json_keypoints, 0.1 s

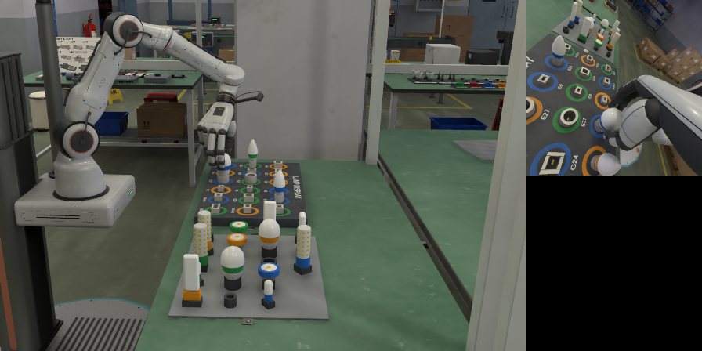R 491 173 99, 0 -1 -100, -29 -96 1, 54, tips 17 28 176, 35 104 178, 9 103 178, -15 61 80, -31 60 73. Base. Camera 678 -1632 662, -3 95 -32, 100 3 1
{"arm": {"points": [490.7, 174.2, 219.1, 501.7, 208.7, 98.9, 480.3, 138.1, 99.3], "thumb": [17.4, 28.3, 176.5], "index": [34.6, 103.7, 178.3], "middle": [8.6, 103.1, 177.6], "ring": [-14.5, 61.0, 79.6], "little": [-31.3, 59.6, 72.6]}, "base": [0.0, 0.0, 0.000]}

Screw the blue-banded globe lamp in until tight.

{"arm": {"points": [490.8, 174.2, 219.3, 502.5, 211.4, 99.1, 479.5, 135.5, 99.5], "thumb": [19.6, 25.5, 176.5], "index": [33.6, 106.0, 178.4], "middle": [8.6, 106.4, 177.6], "ring": [-14.0, 57.6, 86.5], "little": [-30.8, 56.7, 78.9]}, "base": [0.0, 0.1, 0.000]}
